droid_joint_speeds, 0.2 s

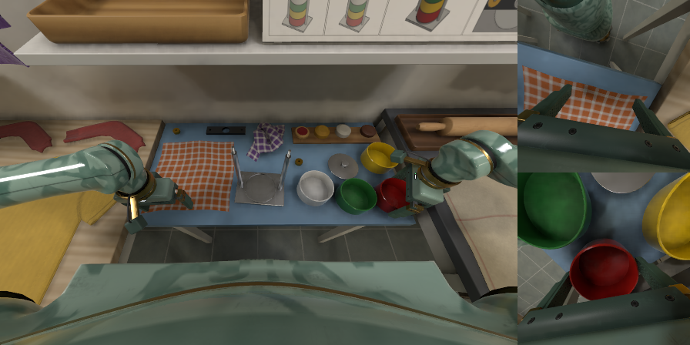R joints 50 88 -66 126 -131 82 -50, 341 -401 31, 1 0 -100, 92 -40 0, 110. L joints 64 67 -79 142 97 -105 110, 311 249 46, -1 0 -100, -5 100 0, 110. Torso joints 269. Base. Camera 160 -1 505, 48 0 -88, -1 -100 0

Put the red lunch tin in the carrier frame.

[0.00, -0.01, 0.00, -0.02, 0.00, 0.00, 0.00, 0.00, 0.00, 0.00, 0.00, 0.00, 0.00, 0.00, 0.00, 0.00, 0.000, 0.000, 0.000, 0.00]
